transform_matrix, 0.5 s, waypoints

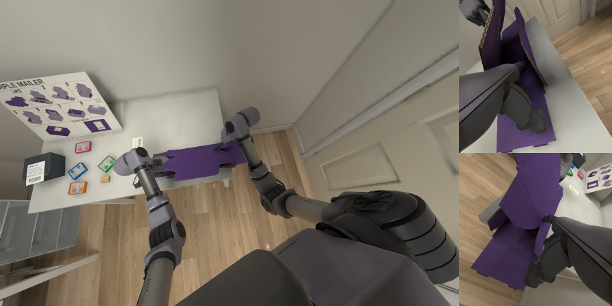R 443 -191 861, -9 -23 -97, 39 89 -25, 58, tips 16 17 109, 30 140 99, 5 40 64, -11 38 59, -27 36 54. L 509 172 795, 3 15 -99, 19 97 16, 61, tips 19 -18 107, 31 -149 90, 5 -40 64, -11 -37 58, -27 -36 54. Base. Camera 206 -26 1583, 27 -16 -95, -52 -86 0
right matrix: -0.914 0.395 -0.095 0.443 0.406 0.885 -0.227 -0.191 -0.006 -0.245 -0.969 0.861; gripper: 0.058; thumb: 0.016 0.017 0.109; index: 0.030 0.140 0.099; middle: 0.005 0.040 0.064; ring: -0.011 0.038 0.059; little: -0.027 0.036 0.054
left matrix: -0.981 0.189 0.032 0.509 0.192 0.969 0.153 0.172 -0.002 0.157 -0.988 0.795; gripper: 0.061; thumb: 0.019 -0.018 0.107; index: 0.031 -0.149 0.090; middle: 0.005 -0.040 0.064; ring: -0.011 -0.037 0.058; little: -0.027 -0.036 0.054
base: 0.000 0.000 0.000

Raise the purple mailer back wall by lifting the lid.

right matrix: -0.919 0.381 -0.102 0.457 0.394 0.888 -0.238 -0.199 0.000 -0.258 -0.966 0.872; gripper: 0.059; thumb: 0.015 0.018 0.109; index: 0.030 0.143 0.097; ring: -0.011 0.038 0.060
left matrix: -0.982 0.188 0.033 0.503 0.191 0.969 0.159 0.172 -0.002 0.163 -0.987 0.778; gripper: 0.047; thumb: 0.015 -0.016 0.109; index: 0.029 -0.138 0.103; ring: -0.011 -0.038 0.059; little: -0.027 -0.037 0.055
